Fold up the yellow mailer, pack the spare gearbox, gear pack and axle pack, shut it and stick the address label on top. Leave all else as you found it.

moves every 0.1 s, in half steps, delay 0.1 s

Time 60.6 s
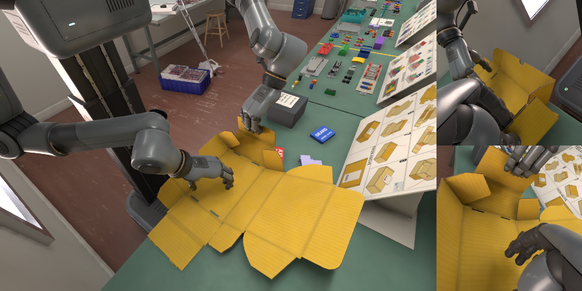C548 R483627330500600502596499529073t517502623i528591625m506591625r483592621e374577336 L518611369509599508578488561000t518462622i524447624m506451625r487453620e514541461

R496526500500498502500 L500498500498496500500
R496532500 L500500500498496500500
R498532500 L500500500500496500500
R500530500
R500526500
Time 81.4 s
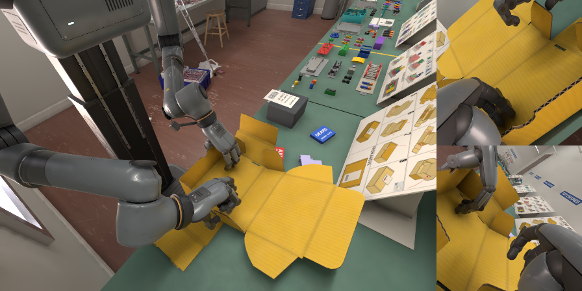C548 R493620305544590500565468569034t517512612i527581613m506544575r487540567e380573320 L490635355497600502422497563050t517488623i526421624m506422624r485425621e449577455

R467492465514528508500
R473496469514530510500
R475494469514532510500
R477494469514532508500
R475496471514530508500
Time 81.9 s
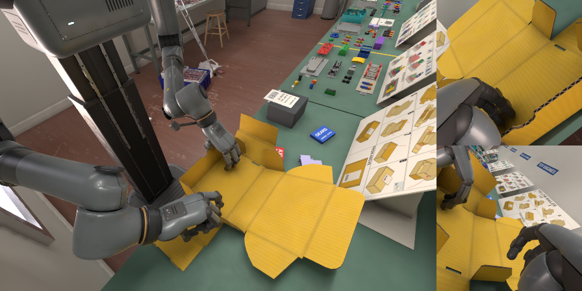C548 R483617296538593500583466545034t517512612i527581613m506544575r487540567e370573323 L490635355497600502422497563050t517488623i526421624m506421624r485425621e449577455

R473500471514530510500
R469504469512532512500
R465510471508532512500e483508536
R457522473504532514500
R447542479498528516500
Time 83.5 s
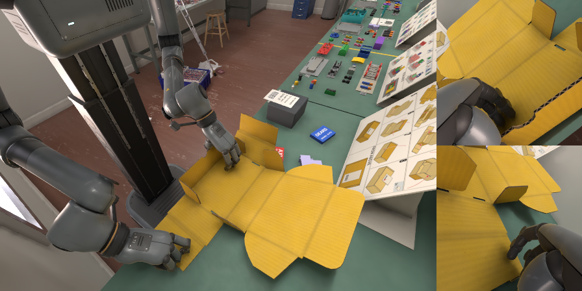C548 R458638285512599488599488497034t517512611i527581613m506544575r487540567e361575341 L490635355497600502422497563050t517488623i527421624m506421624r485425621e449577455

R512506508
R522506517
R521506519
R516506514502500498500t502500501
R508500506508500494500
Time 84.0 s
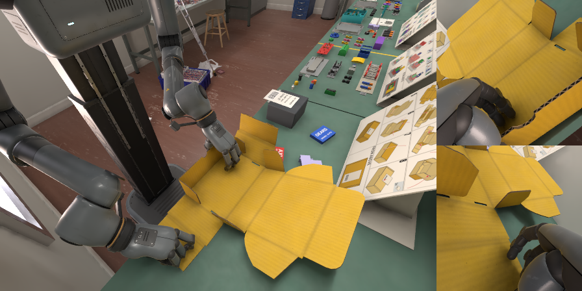C548 R461638287512599488599488497035t516511611i527581613m506544575r487540567e362576342 L490635355497600502422497563050t517488623i526421624m506421624r485425621e449577455

R504496502514500488500e494496492
R504490500516500486500t504501500
R504486502516500486500
R504480504516500488500t505502499
R506478506514500490500
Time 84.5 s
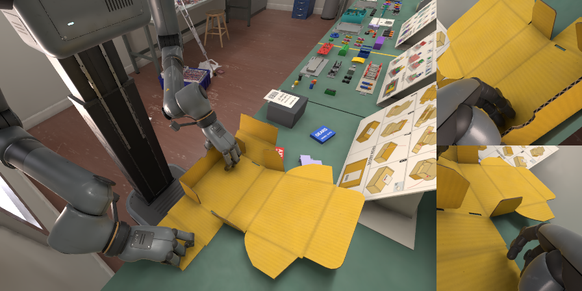C548 R461636288520598498598480495036t515510612i527581613m506544575r487540567e360574340 L490635355497600502422497563050t517488623i526421624m506422624r485425621e449577455

R508476508t505503499
R512476510t506503499
R514478514500500502500
R517478520496498504500t506502499
R521478527494490506500
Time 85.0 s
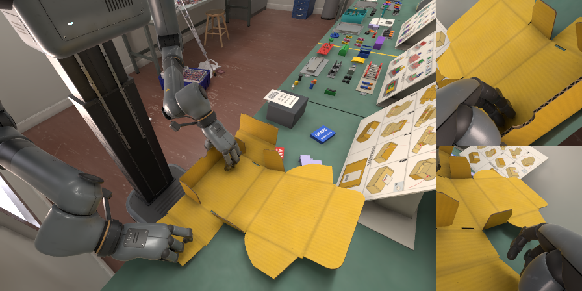C548 R462629289523597502597477495034t516512611i527581613m506544575r487540567e359574339 L490635355497600502422497563050t517488623i526421624m506421624r485425621e449577455

R525478533492482506500
R527482539492476506500t506501500
R531486545494474508500
R533496551498472506500t506501501
R533506551502472502500e518504483
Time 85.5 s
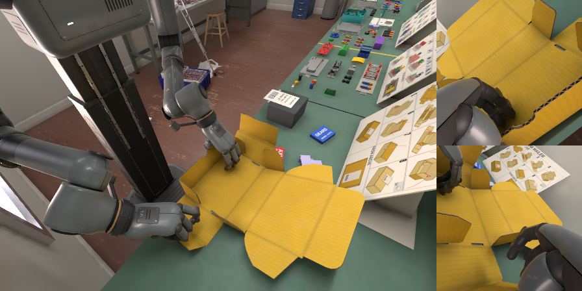C548 R468622298516599498597484516033t518513610i527581613m506544575r487540567e361573334 L490635355497600502422497563050t517488623i526421624m506421624r485425621e449577455

R531512545504470500500e521504481
R527516541502470500500t500501501
R523522541502468500500
R519522535502470502500t499501501
R500506504502482502500t499501500
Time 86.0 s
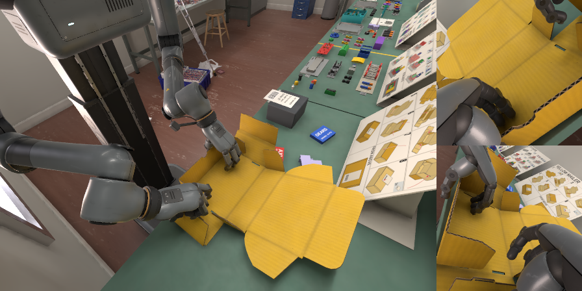C548 R474626309515599504590484541035t520511612i527581613m506544575r487540567e366574328 L490635355497600502422497563050t517488623i526421624m506421624r485425621e449577455

R481490475t499501500
R483490476t498502500
R496496490
R504500496500500500500
hold
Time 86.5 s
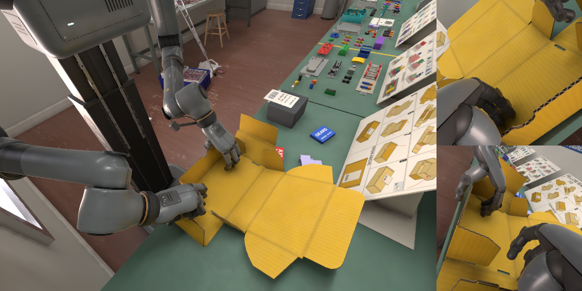C548 R472625308514599506586485548034t518512612i527581613m506544575r487540567e365572324 L490635355497600502422497563050t517488623i526421624m506421624r485425621e449577455

Rt499501499
Re506506512
Re515516532
Re523520547
Re529520553
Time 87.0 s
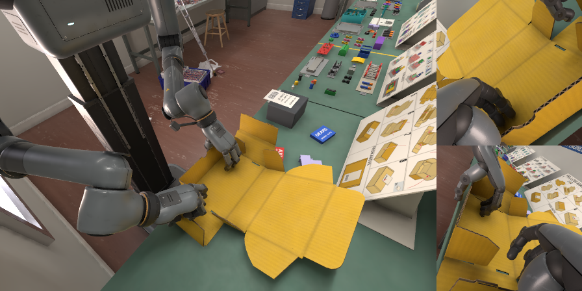C548 R472625308514599506586485548034t517512612i527581613m506544575r487540567e367574327 L490635355497600502422497563050t517488623i526421624m506421624r485425621e449577455

Re531518551
hold
Re508504510
hold
hold
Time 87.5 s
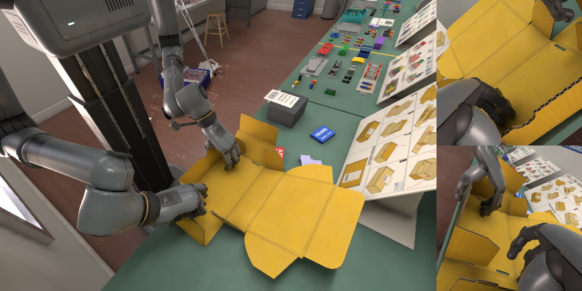C548 R472625308514599506586485548034t517512611i527581613m506544575r487540567e372577337 L490635355497600502422497563050t517488623i526421624m506421624r485425621e449577455

R483490476498492502500t501500500
R463478455498486506500
R463474457496480508500
R475476473496474510500
R482480484494472510500
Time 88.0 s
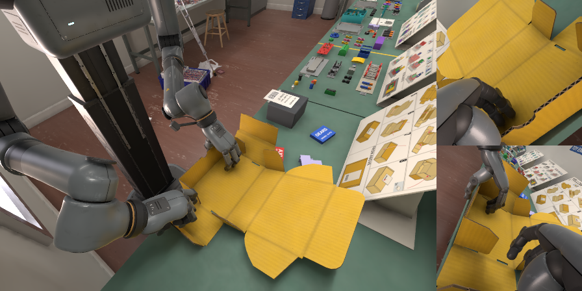C548 R466621301511599505582489557034t517512611i527581613m506544575r487540567e370575331 L490635355497600502422497563050t517488623i526421624m506421624r485425621e449577455

R486482488494472510500
R488480490494472512500
R488482492496474512500
R494490494498484506500
hold
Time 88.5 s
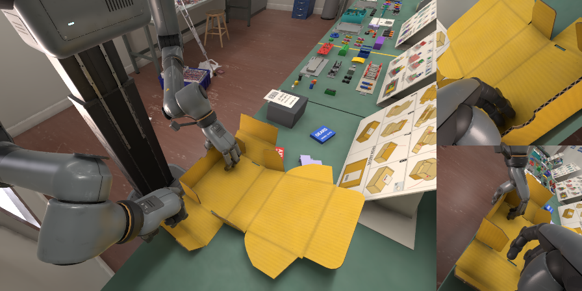C548 R461615298500600500564500577034t518512611i527581613m506544575r487540567e372572319 L490635355497600502422497563050t517488623i526421624m506421624r485425621e449577455

hold
hold
Rt500499501i500501501
Rt499495506i500507507m500501511r500499505
Rt499487511i501516511m500515534r500501524
Rt500482509i502520508m500537545r499527549
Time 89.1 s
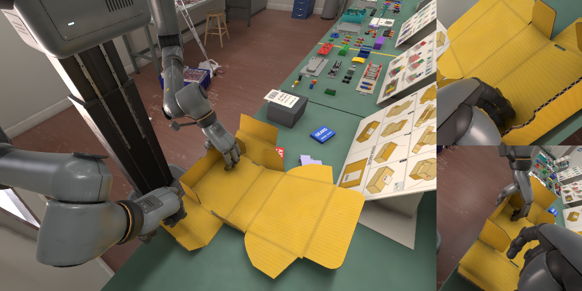C548 R461615298500600500563500578046t517506618i528590621m506545591r487538576e372572319 L490635355497600502422497563050t517488623i526421624m506421624r485425621e449577455

Rt500482504i501516502m500557535r496555548
Rm500541515r495563526
Rm500524501
Rt500498499m500512499r498518497
hold
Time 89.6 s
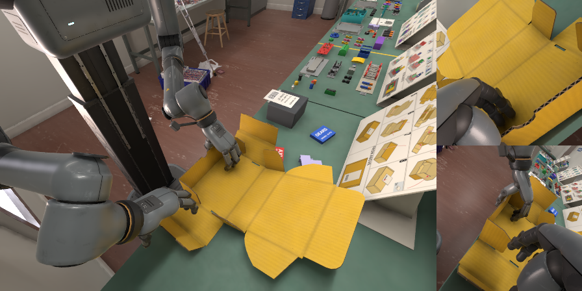C548 R461615298500600500563500578096t516488622i529606623m506601625r482604622e372572319 L490635355497600502422497563050t517488623i526421624m506421624r485425621e449577455

hold
hold
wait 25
R502510500t500512502i499490502m500495500r500495500
R502516500t500518502i498484502m500490500r501489500
R504518498t500518502i499485501m500488500r501488500e506504508
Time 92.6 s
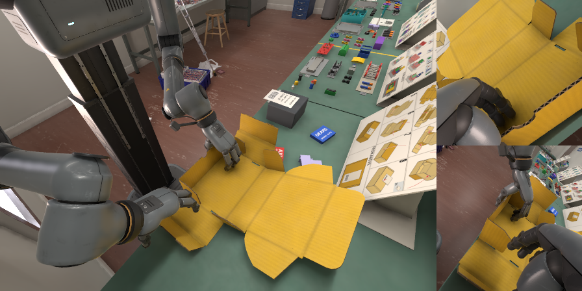C548 R461616298500600500563500578092t516493623i528600625m506604625r482603621e372572319 L490635355497600502422497563050t517488623i526421624m506421624r485425621e449577455

R504516498t500514501i499489500m500488500r501488500
R504516498t500512500i499490500m500488500r501488500
R502518498t500511500i499489500m500488500r501488500
R502518498t500504500i499489500m500488500r501488500
R502518498t500502500i500496500m500489500r501490500
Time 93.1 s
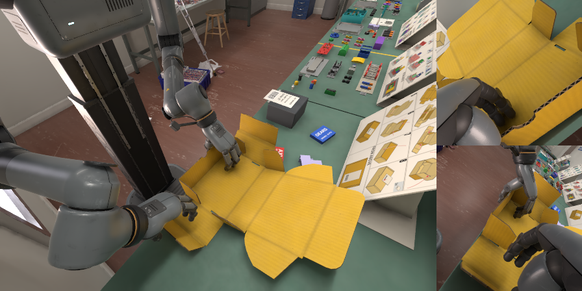C548 R461620298500600500563500578054t516514624i527582625m506586625r484585621e373572320 L490635355497600502422497563050t517488623i526421624m506421624r485425621e449577455

R504516498t500502500i500497500m500495500r500495500
R504516500m500496500r500497500
R502518500t500499500m500499500
R502518498t501504499i500496499m500497499
R504516498t500502500i500499500m500499500
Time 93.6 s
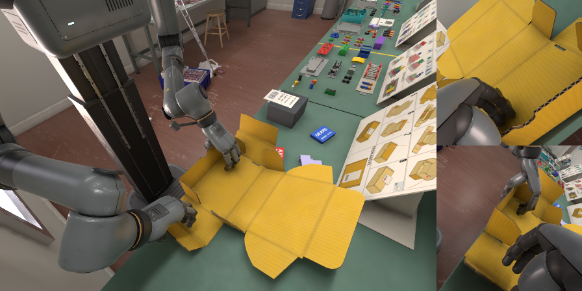C548 R461624298500600500563500578042t516517624i526575625m506575625r485575621e373572321 L490635355497600502422497563050t517488623i526421624m506421624r485425621e449577455

R504516498
hold
R502504498
hold
hold
Rt500503500i500496500m500497500r500497500
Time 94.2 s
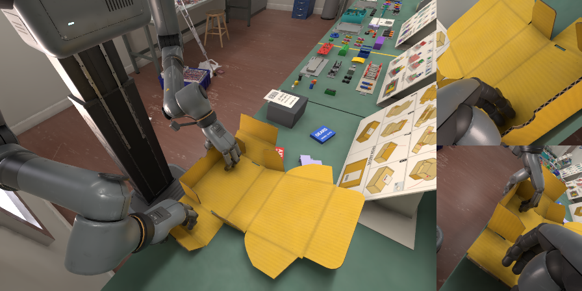C548 R461627298500600500563500578040t517519624i526575625m506575625r485575621e374573321 L490635355497600502422497563050t517488623i526421624m506421624r485425621e449577455

Rt500506500i499494500m500495500r500495500
Ri499494500m500495500r500495500
Rt500505500i499493500m500495500r500495500
Rt500505500i499493500m500495500r500495500
Rt500505500i499493500m500495500r500495500
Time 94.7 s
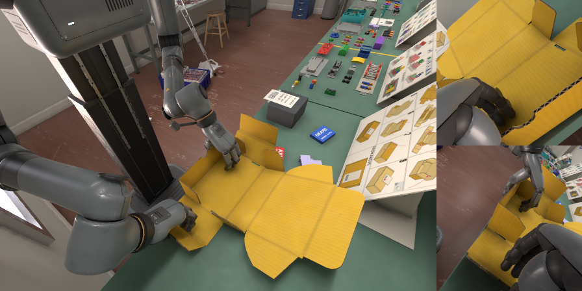C548 R461627298500600500563500578024t517526624i525565625m506567625r486568621e374573321 L490635355497600502422497563050t517488623i526421624m506421624r485425621e449577455

Rt500505500i499493500m500495500r500495500
Rt500506500i499493500m500495500r500495500
Rt500506500i499493500m500495500r500495500
Rt500504500i499493499m500495500r500495500
Rt500500499m500494500r500495500
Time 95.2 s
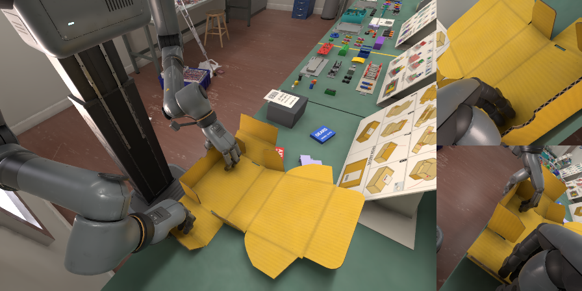C548 R461627298500600500563500578008t517533624i524555626m506559625r486560621e374573321 L490635355497600502422497563050t517488623i526421624m506421624r485425621e449577455

Ri500497499m500494500r500495500
Rm500494499r500495500
Rt501508498i500495498m500499499r501492500
Rt502522493i499488495m500497497
Rt504533486i498481491m500493495
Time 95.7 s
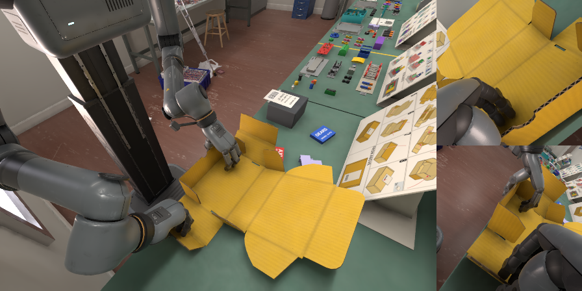C548 R461627298500600500563500578002t517535623i524553625m506554624r487552622e374573321 L490635355497600502422497563050t517488623i526421624m506421624r485425621e449577455

R502500498t505532485i498478489m500491495r501492496
R506500502r501490495
R510494506
R512470510i498478489r501491496
R516446514
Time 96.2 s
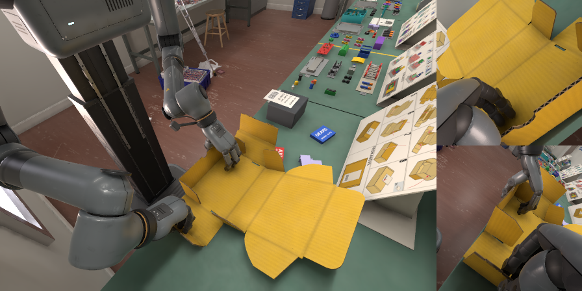C548 R463625300500600500562500578000t517538622i524552625m506553623r487552622e374573321 L490635355497600502422497563050t517488623i526421624m506421624r485425621e449577455

R521442523
R529448531496502504500
R535458539486502512500
R539468543477500519500r501490495e540504495
R543478547473500523500t505527487e554504496
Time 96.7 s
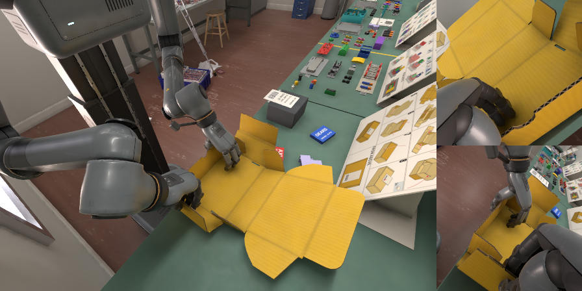C548 R469612308494600492562510578000t516539622i524552625m506553623r487552622e377573320 L490635355497600502422497563050t517488623i526421624m506421624r485425621e449577455

R543488549471502523500
R545496551471502523500
R543504549471502523500
R543512549471500521500
R543518549471500521500
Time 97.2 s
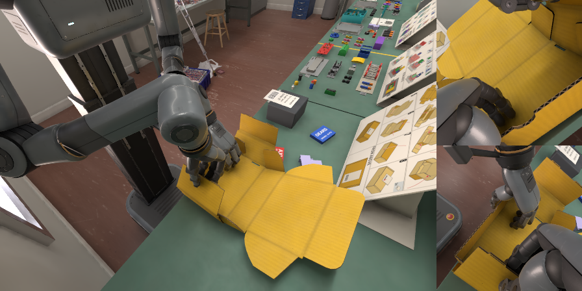C548 R480609321472590466556544570000t516539622i524552625m506553623r487552622e395573319 L490635355497600502422497563050t517488623i526421624m506421624r485425621e449577455

R537522541473502523500
R527520529477502519500m500493496r501488494e560484506
R510504508496500502500e512488482
R492488486516500486500e463500473
R477482469527500479500
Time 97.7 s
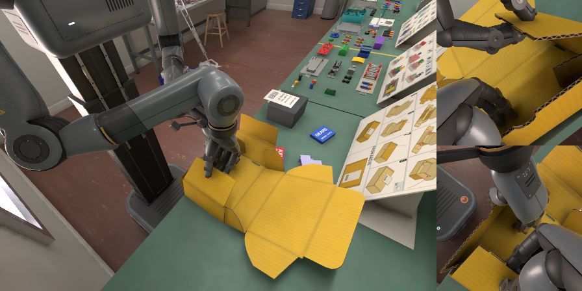C548 R485612328461579453549561562000t516539622i524552625m506553623r487553622e410569319 L490635355497600501422497563050t517488623i526421624m506421624r485425621e449577455

R469484459527500477500
R467488455527500479500
R465492453527500481500
R465498453525502481500
R467502457523502481500
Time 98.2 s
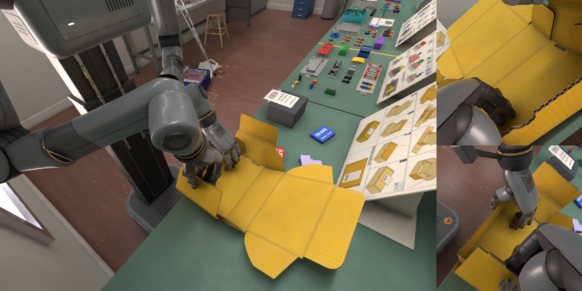C548 R477609317479594475559533574000t516539622i524552625m506553623r487552622e391571314 L490635355497600502422497563050t517488623i526421624m506421624r485425621e449577455

R481502473514502488500
R494502488
R502500498
Rt505526488m500494497r501488493
R502500498498500500500t503520492i499484493m500495498r501491496
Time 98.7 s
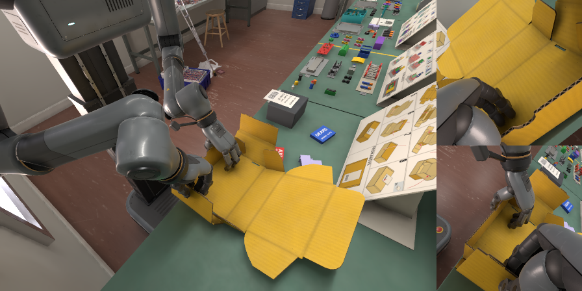C548 R473609313486598483561522576000t516539622i524552625m506553623r487552622e383571314 L490635355497600501422497563050t517488623i526421624m506421624r485425621e449577455

R504492500t501507498i500494498m500498499r500497499
R506480502t500500499i500501500m500501500r500501500
R506474504t500499500i500501500m500502500r500501500
R506472504t500499499i500501499r500502500
R506474502t500499500i500502500m500502500r500502500
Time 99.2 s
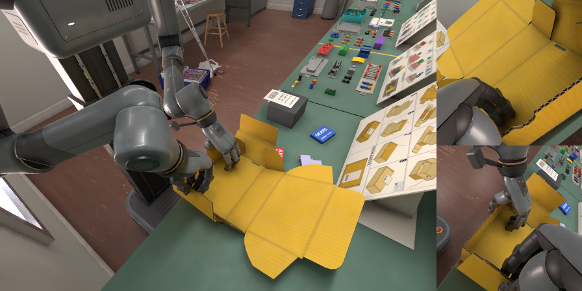C548 R474605314486597483561522576002t516536622i524554625m506555624r487554622e383571314 L490635355497600502422497563050t517488623i526421624m506421624r485425621e449577455

R508476500502502500500t500495500i501508500m500506500r499507499
R510482494508508500500t501488501i501515500m500512501r499513499 L498524504
R512490484516516502500t501483502i502517500m500517501r499515499 L500526504508500508500
R513502474522522503500t500481501i502518500m500518501r499516500 L502524502515500518500
R515510468524526501500t500481501i502517500m500519500r498518500 L504520498525500529500e541508463
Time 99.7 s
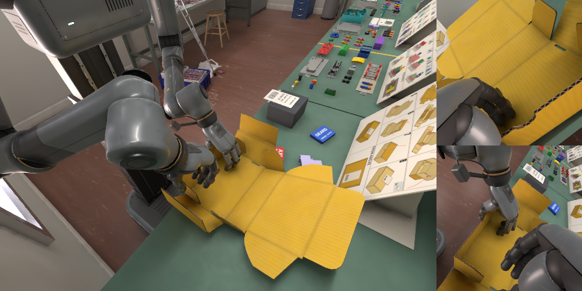C548 R476600313484598492567517572032t517522623i526571625m506570625r485569621e386570313 L490635355495600502422495563050t517488623i526421624m506422624r485425621e449577455

R515516466524528501500t500481500i502517500m500518500r498520500 L504520498529500533500e559506458
R515518466524528501500t500482500i502517500m500518500r498520500 L502518500529502533500e549506455
R515516468526526501500t500482499i502517500m500517500r499516499 L496520504521502525500
R511516468526526501500t500486498i502516499m500516500r499513500
R511514468524526501500r499508500
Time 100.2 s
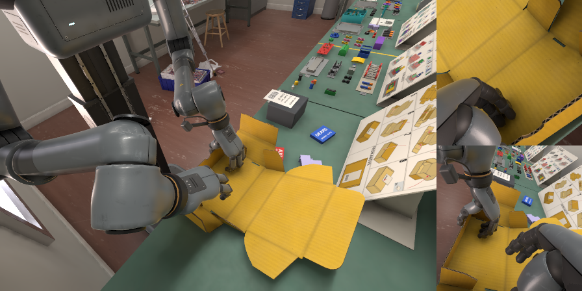C548 R479604305485597520584502555091t517493623i528600625m506599625r483598621e388572316 L492633354476595518426470560050t517489623i526423624m506422624r485425621e459579446

R511516470524528501500r499506500
R511516470524528501500r500504500
R511516468524526501500
R511516468524526501500
R511516468524528503500
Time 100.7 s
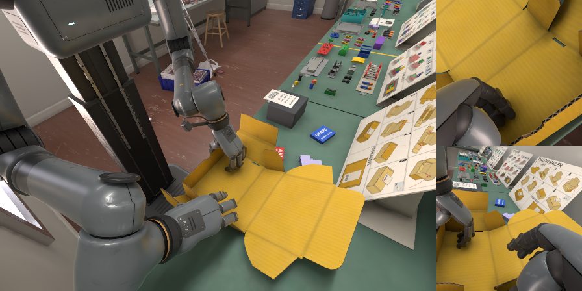C548 R482607298493589545595492530096t516487622i529605624m506606625r482607621e391572317 L492633354476596518426470560050t517489623i526423624m506422624r485425621e459579446

R511516470524528503500
R511518470524526501500
R509518470524526501500
R509518470524528501500
R511518470524528501500
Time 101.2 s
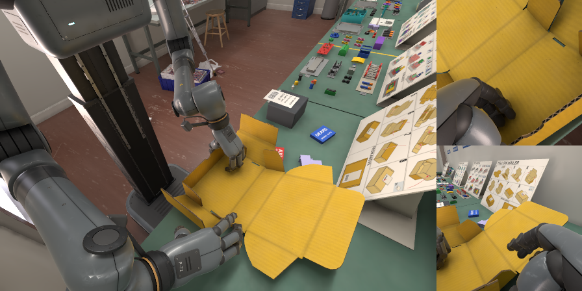C548 R484611291506576565599490503096t517487622i529605624m506606625r482607621e394572317 L492633354476596518426470560050t517489623i526423624m506422624r485425621e459579446

R511518472524526501500
R509516472524526501500
R509518470524528501500
R509518470524528501500
R509518472524526501500
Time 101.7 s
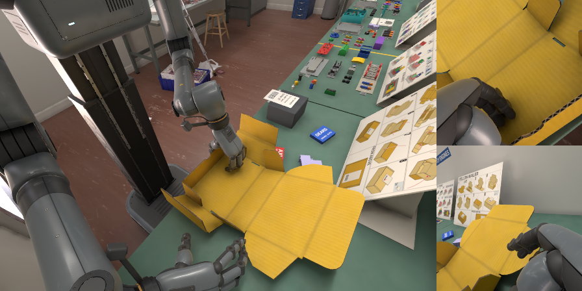C548 R487616283526557578596494472096t517487622i529605624m506606625r482607621e397572318 L492633354476596518426470560050t517489623i526423624m506422624r485425621e459579446

R509518474524526501500
R509518474524528501500
R509518474524528501500
R509518476524524503500e500498496
R506512484514514502500e494496492
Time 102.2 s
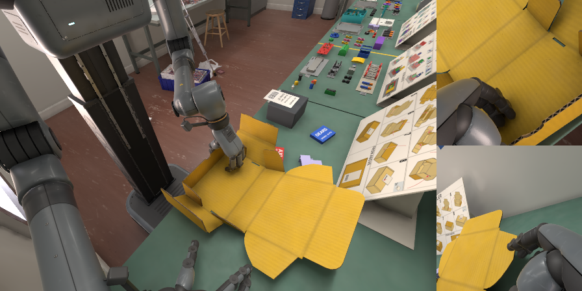C548 R490619277546539580586504449096t517487622i529605624m506606625r482607621e399572318 L492633354476596518426470560050t517489623i526423624m506422624r485425621e459579446

R502504492504506500500
hold
hold
R512508496508502512500 L492526508
R524516495517504524500
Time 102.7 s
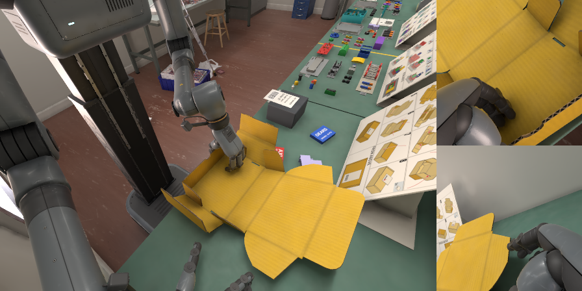C548 R491620276548537580584507446096t517487622i529605624m506606625r482607621e398572318 L492633354476596518426470560050t517489623i526423624m506422624r485425621e459579446

R528518495521506529500
R530518499519508529500
R536512513515506522500
R539508527510502512500
R521502529496496498500
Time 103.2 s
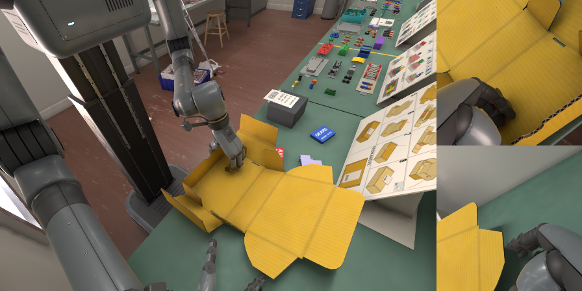C548 R499623278544534583577535446096t517487622i529605624m506606625r482607621e405569315 L492633354476596518426471560050t517489623i526423624m506422624r485425621e459579446

R501494522484490484500
R490492512481484479500
R486494502479482479500
R486494498479480481500
R486494500478478483500
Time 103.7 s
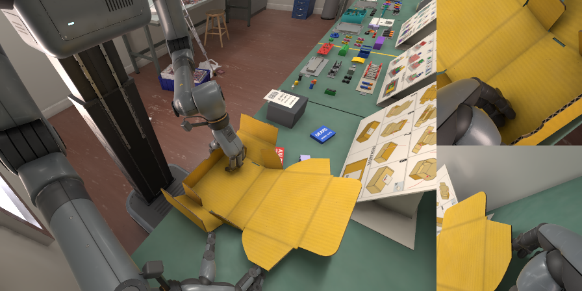C548 R498622282539541583587515452096t517487622i529605624m506606625r482607621e404570317 L492633354476596518426470560050t517489623i526423624m506422624r485425621e459579446

R486492500476476485500
R484492500476476487500i500502499
R482488501478476487500
R478484505480474485500
R470478511484474484500i500503499
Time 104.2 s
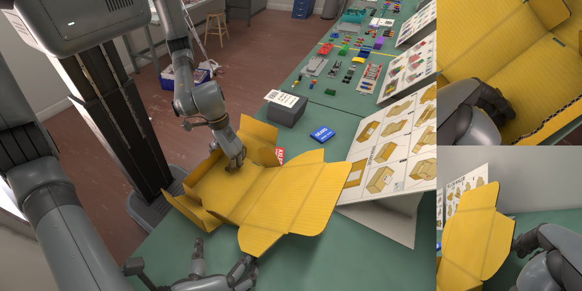C548 R492619283527554580596493472096t517487622i529604624m506606625r482607621e402569314 L492633354476596518426470560050t517489623i526423624m506422624r485425621e459579446

R463474519491478480500i500504499
R455474531499484476500
R453476539505490478500i500503499
R469492533512504490500
R491508526520518503500
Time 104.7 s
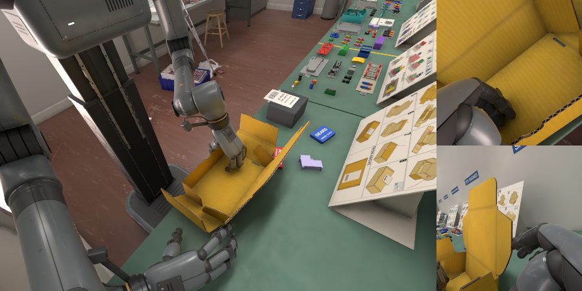C548 R481612290526553581596474487096t517487622i529607623m506606625r482607621e394572318 L492633354476596518426470560050t517489623i526423624m506422624r485425621e459579446

R501516522522522509500
R505516524522522511500i500498501e473514537
R509516528524520511500e467510527
R511516532526516513500i500497501e469506519
R517514534524510517500e478500507
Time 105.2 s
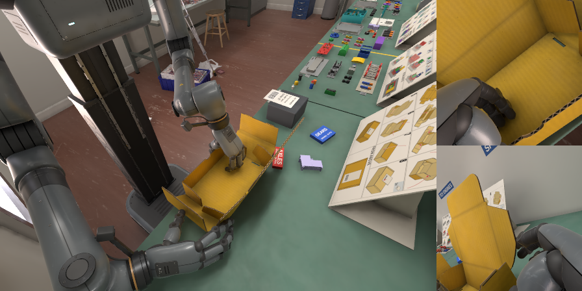C548 R482615298538538584592487464096t517487622i529608623m506606625r482607621e386577328 L492633354476596518426471560050t517489623i526423624m506422624r485425621e459579446

R521514541521504521500i500498501e488500506
R519512549515498518500
R512514554510496514500i500498501
R509514552
R505514546498498498500e486504518
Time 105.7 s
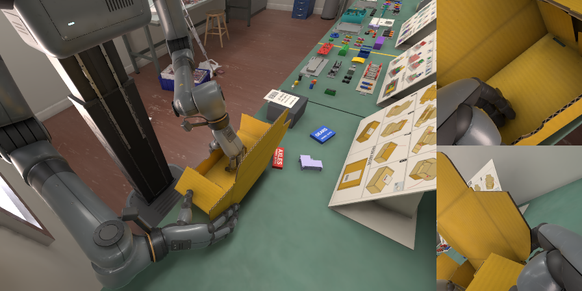C548 R486618310535531589592507461096t517487622i529607623m506606625r482607621e382577331 L492633354476596518426470560050t517489623i526423624m506422624r485425621e459579446

R501518532492498486500i500498501e486500506
R502520516489498476500e498500504
R502518510493498482500
Rt493499499
R502510506496500498500
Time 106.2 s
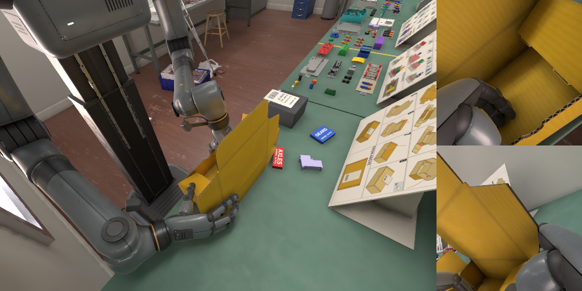C548 R486620315538530588592495462096t524488622i529606624m506606625r482607621e381578333 L492633354477596518426471560050t517489623i526423624m506422624r485425621e459579446

Rt490499499
Rt489499499
Rt487499498
Rt486499498
Rt485499498
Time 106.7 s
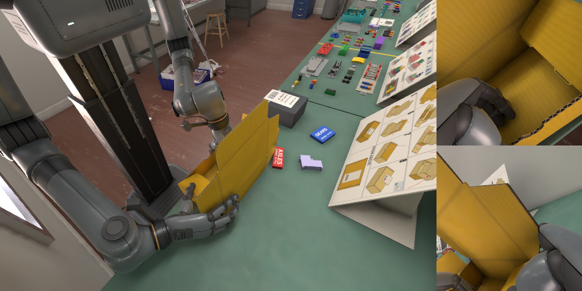C548 R486620315538530587592495461096t522487622i529606624m506606625r482607621e381578334 L492633354477596518426471560050t517489623i526423624m506422624r485425621e459579446

Rt485499498
Rt485500498i500499500
Rt485501499i500501500
Rt485502499i500501500 L492506508
Rt485503499 L492476508
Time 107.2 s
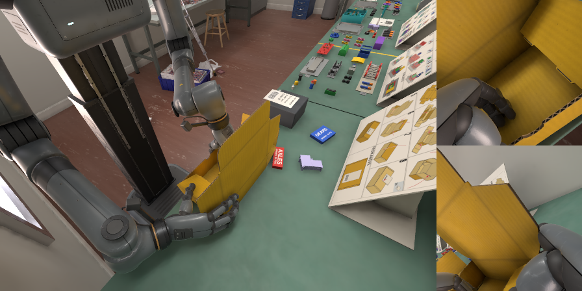C548 R486620315538530587592496461096t520487622i529606623m506606625r482607621e381578334 L492633354476595518426470560051t517489623i526422624m506421624r485425621e459579446

Rt484504499 L498438508t500498500r500495500
Rt484505499 L506408508e516498496
Rt483506500 L512404510500506502500e530496503
Rt483507500 L518412512494514500500e528494509
L524432515488522500500
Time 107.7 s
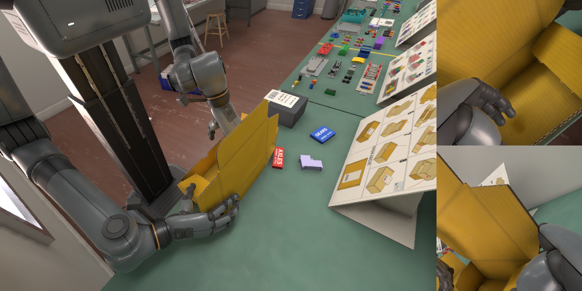C548 R486619316538530588592497461096t519488622i529606623m506606625r482607621e380578334 L492613357475595520429468562050t517487623i527420625m506420625r484420621e462579446

Rt484507499 L526460515486526500500
Rt484507499 L528480515484530500500
Rt484507499 L528488513482532498500
L528492513482530498500
L528492513482530499500
